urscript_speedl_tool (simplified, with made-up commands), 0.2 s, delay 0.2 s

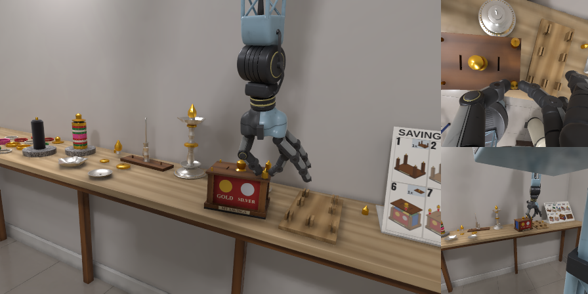R 134 220 708, 17 95 26, 96 -9 -28, 14, tips 0 -20 176, 30 106 170, 0 17 178, -30 106 170. Base. Camera 363, 1 23 97, 100 -6 0

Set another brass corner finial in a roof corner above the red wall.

speedl(in_tool([0.006, 0.000, -0.031, 0.00, 0.00, 0.00]), a=5)
rq_move(227)
set_thumb([0.000, -0.007, 0.001])
set_index([0.000, 0.000, 0.000])
set_middle([0.000, 0.000, 0.000])
set_ring([0.000, 0.000, 0.000])
set_base([0.000, 0.000, 0.00])
